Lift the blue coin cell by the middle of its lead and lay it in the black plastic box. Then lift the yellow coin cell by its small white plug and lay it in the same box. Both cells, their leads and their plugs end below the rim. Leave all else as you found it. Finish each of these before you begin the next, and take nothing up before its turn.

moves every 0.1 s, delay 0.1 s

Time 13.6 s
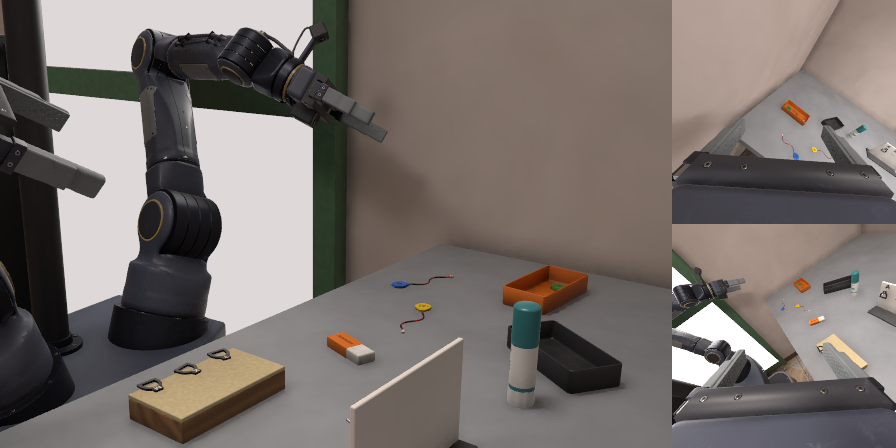C515 R446530419563548561550535421110e368504451 L517538528585541466479467408110e421518611

hold
L501499500
L504496498500501498500
L511492495499502495500
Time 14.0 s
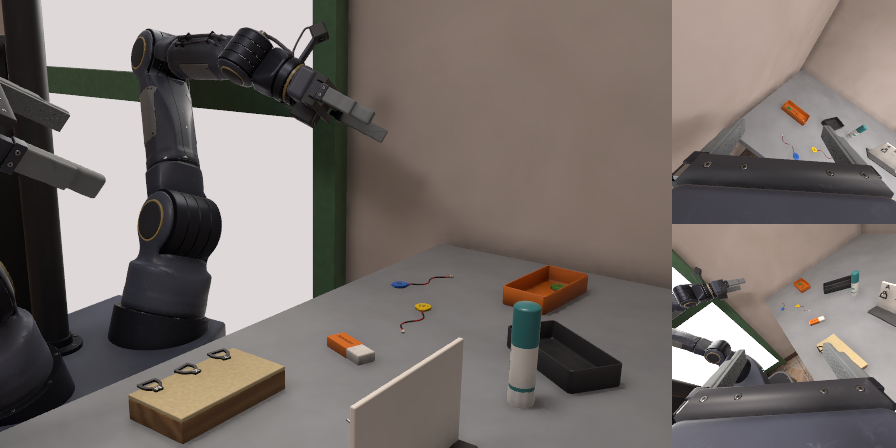C515 R446530419563548561550535421110e369504451 L517538528585541466479467408110e421518611

R499499501 L518488492499504493500e510494495
L523485487499506491500e515493494
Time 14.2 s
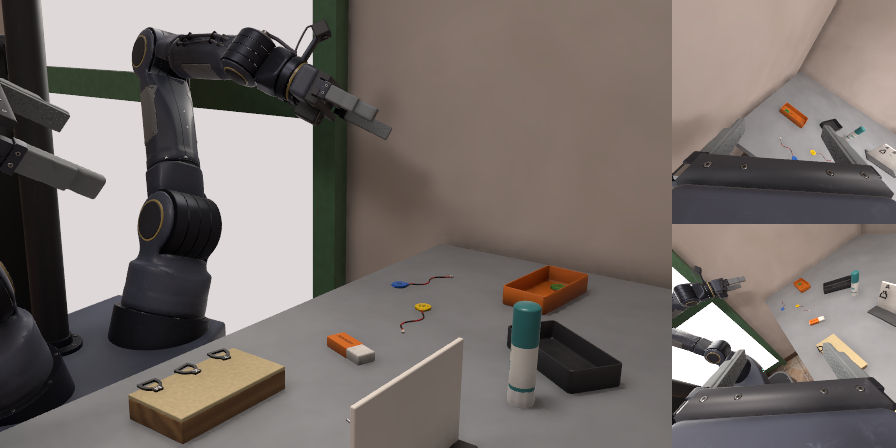C515 R446530419563548561550535421110e369504451 L521536527586537464476467409110e423516609

L527483483499509488500e518491491
L528484479500511487500e519489488
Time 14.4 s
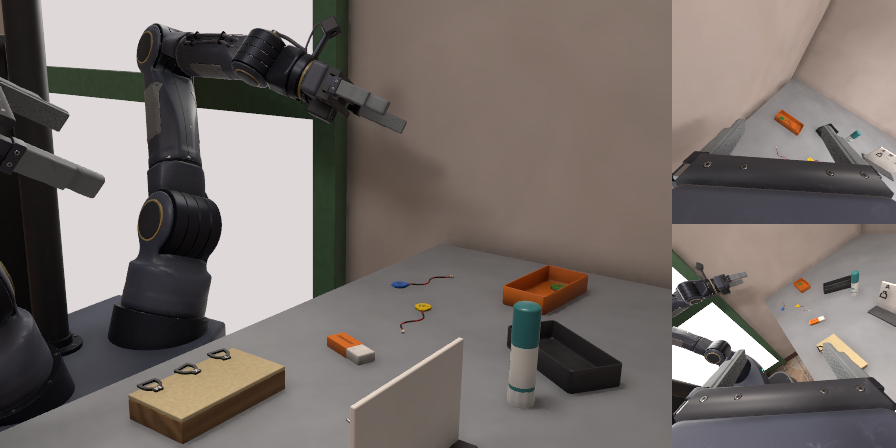C515 R445530419563548561550535421110e368505451 L526532523586530459468468411110e427514607

L527487475502514487500e521488484
L524494472505517488500e523488482
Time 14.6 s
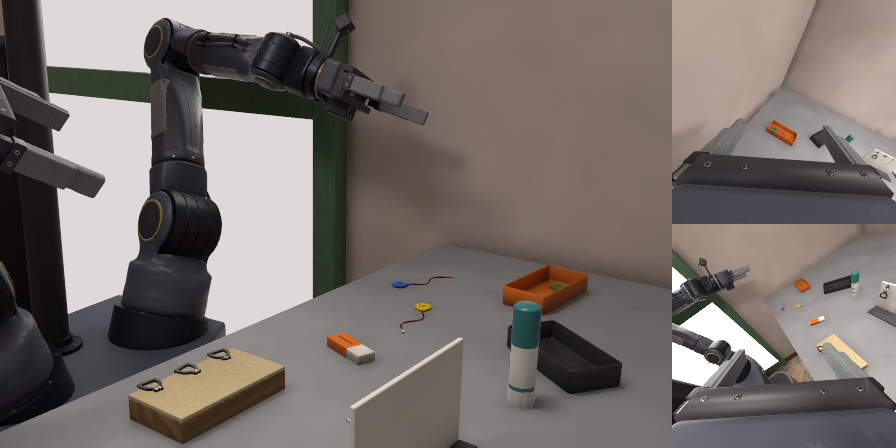C515 R445530419563548561550535421110e368504451 L531530520585524453460471413110e429513606

L520503471507519489500e525489481
L516514470510521491500e526489479
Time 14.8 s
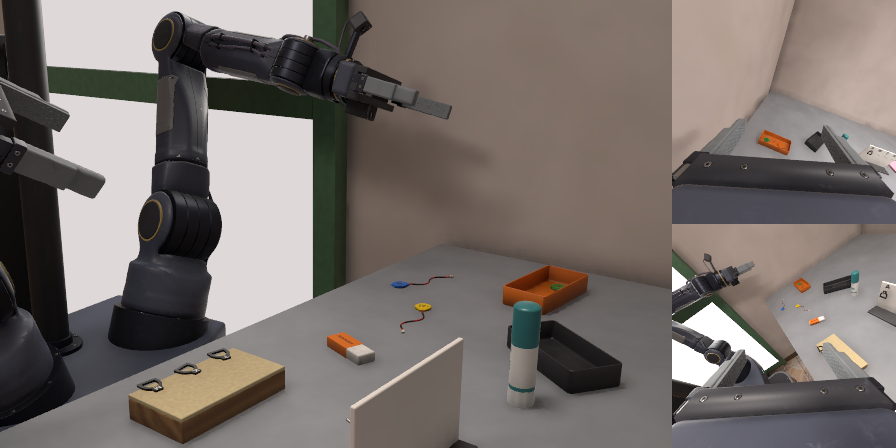C515 R446530419563548561550535421110e368505451 L536529513581518444448478418110e434510602

L509526472513523494500e526491478
L503536476516524497500e526492477
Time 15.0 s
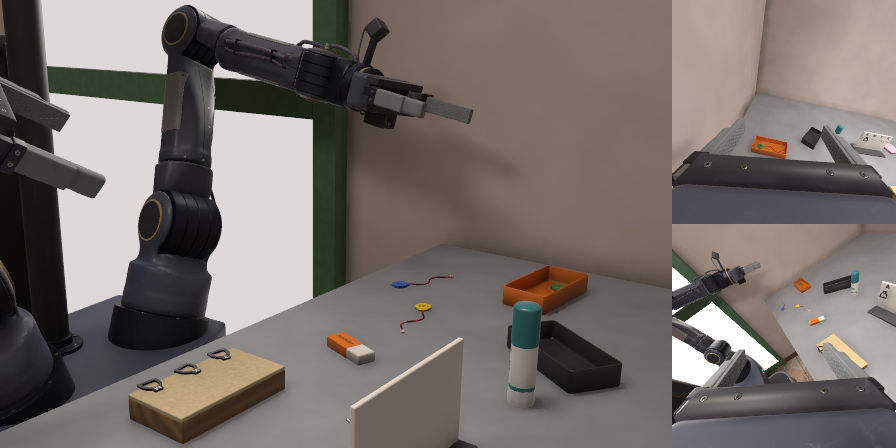C515 R446530419563548561550535421110e368504451 L540532506572517433434488426110e440508597

L497545483517523502500e524494477
L492552491519522505500
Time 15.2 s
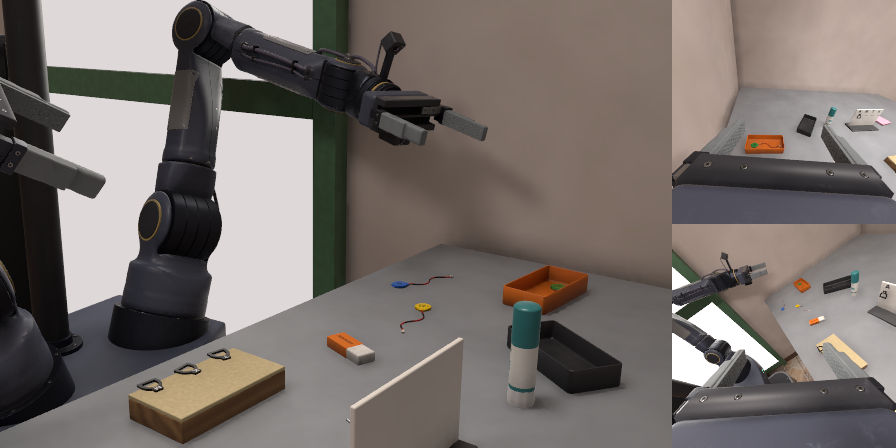C515 R446530419563548561550535421110e368504451 L541542500556527422419500442110e448505589

L489554500519520507500
L488551507519517508500
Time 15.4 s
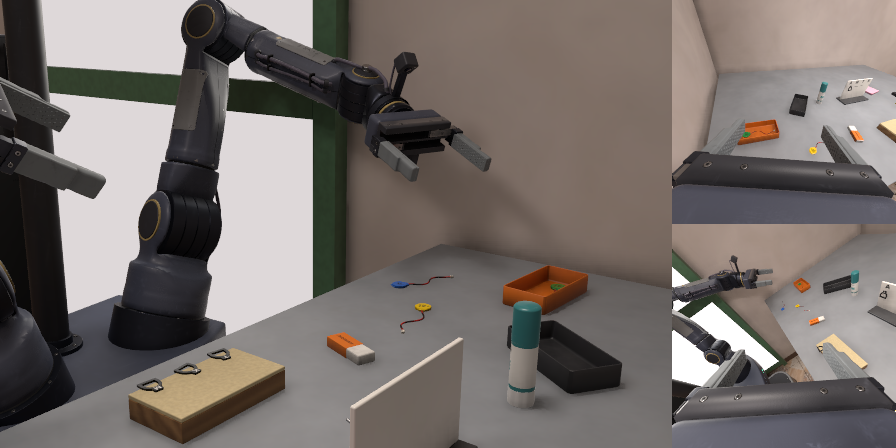C515 R446530419563548561550535421110e368504451 L539554498542541419410504456110e453504584

L488544511517513508500
L489536513514510508500
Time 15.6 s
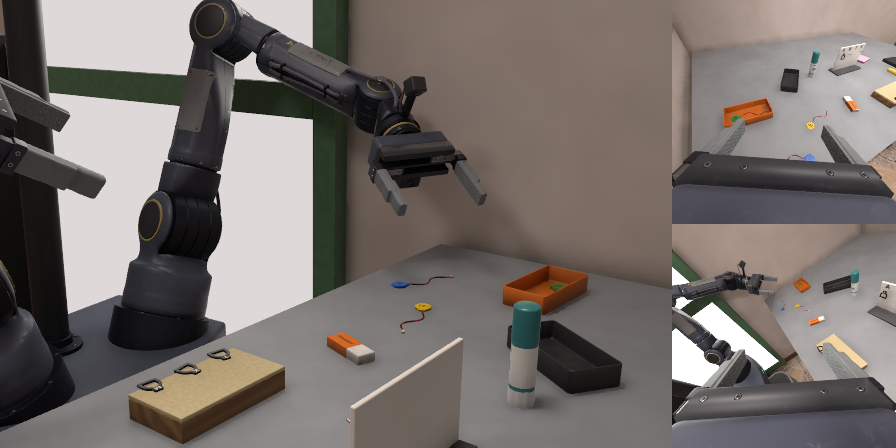C515 R446530419563548561550535421110e368504451 L537565500529554421406504467110e456504581

L491526512511507506500e508499487
L494515509507505504500
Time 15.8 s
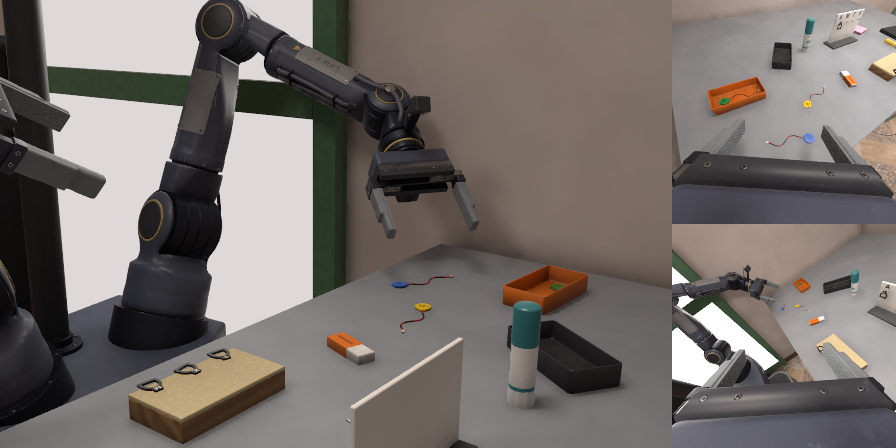C515 R446530419563548561550535421110e368504451 L535572503521563425403501474110e458504578

hold
L500501502
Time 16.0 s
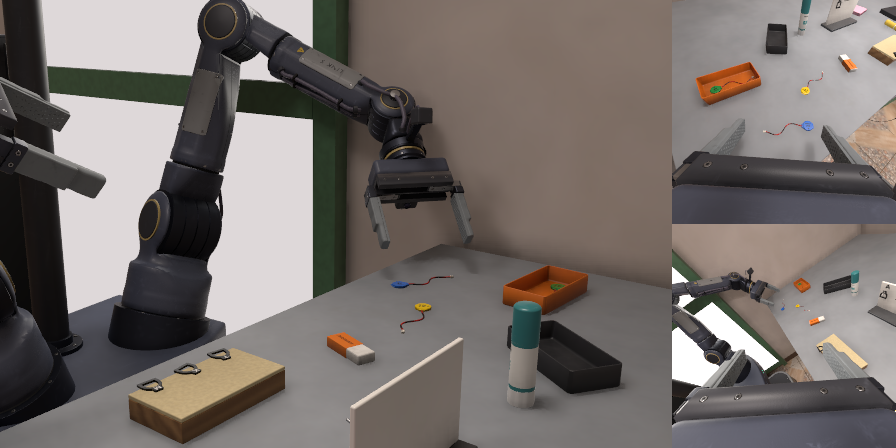C515 R446530419563548561550535421110e368504451 L534575504517566427403500477110e458504577

hold
hold
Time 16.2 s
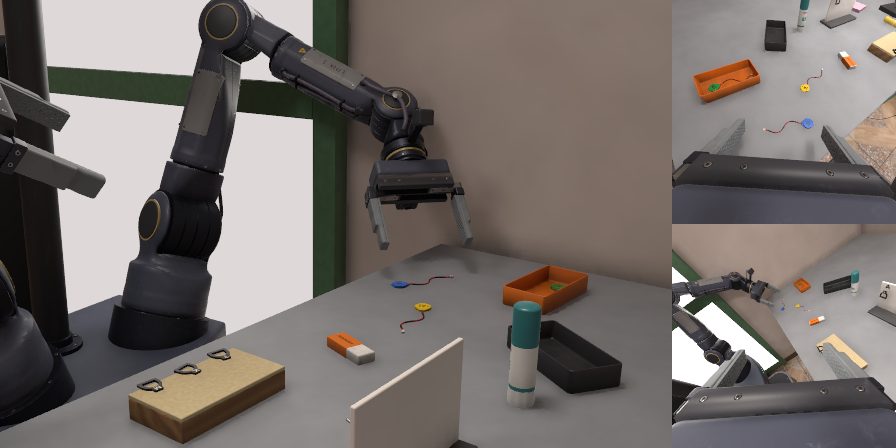C515 R446530419563548561550535421110e368504451 L534575505517567427403500477110e459504577

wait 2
L499499501
L498498501
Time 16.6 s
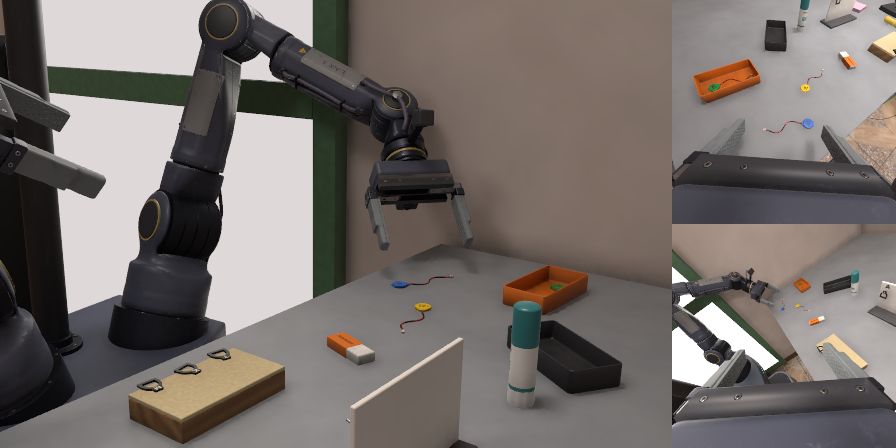C515 R446530419563548561550535421110e368504451 L534575505517567427403500477110e459504577

hold
hold
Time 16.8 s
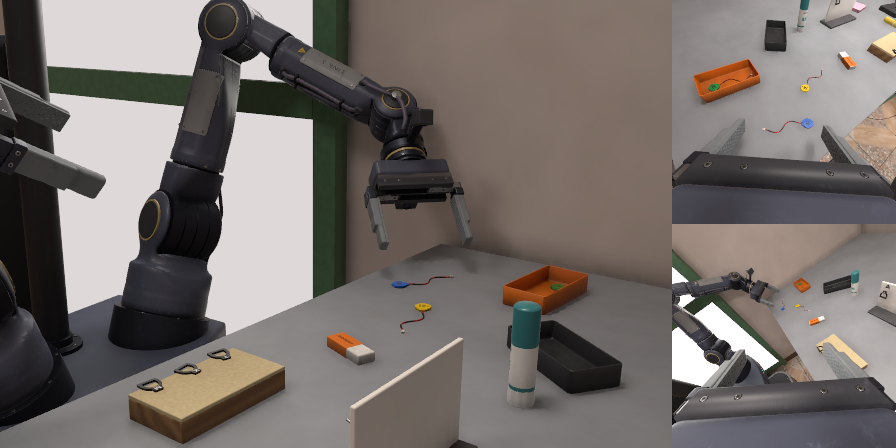C515 R446530419563548561550535421110e368504451 L533575505517567427403500477110e458504577

hold
L500500500500501500460
